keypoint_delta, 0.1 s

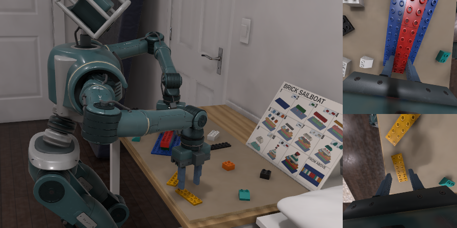R 83 588 1062, 0 100 1, 83 -1 56, 46. L 24 596 1494, 0 100 1, -99 0 15, 31. Base. Camera 650, 2 33 94, 100 -5 0

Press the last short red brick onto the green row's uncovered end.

R500500500 L499511500510500499490500502 B500500500
